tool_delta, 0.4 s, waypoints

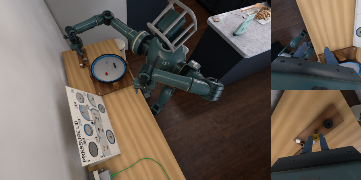R -441 836 798, 0 100 -1, 14 1 99, 24. L 65 707 363, 0 100 0, -99 0 12, 60. Base. Camera 901, 2 88 47, 100 -3 0

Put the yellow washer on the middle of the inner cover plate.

R485493410500500500477 L500500500500500500500 B500500500
